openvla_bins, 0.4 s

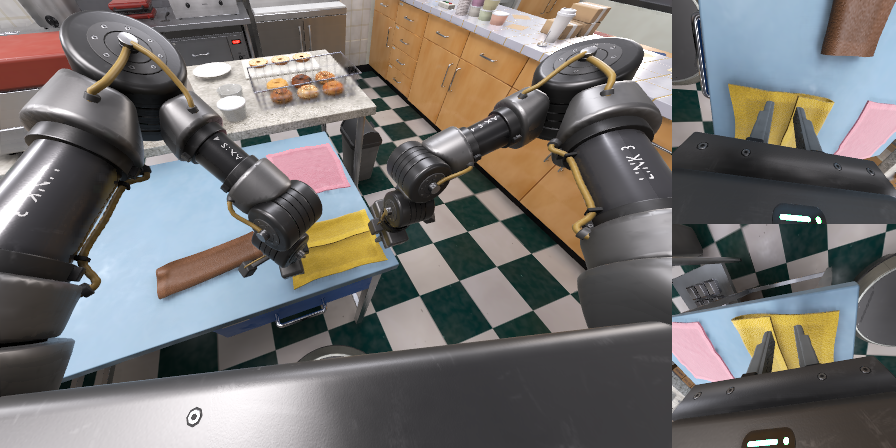R 115 25 631, -11 28 95, 30 92 -24, 28. L -117 88 585, -11 29 95, -30 -92 25, 28. Base. Head -6 54. Camera 1421, 0 -58 -81

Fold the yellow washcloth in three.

140 161 114 92 139 120 80 141 161 114 92 137 121 80 128 128 128 128 128
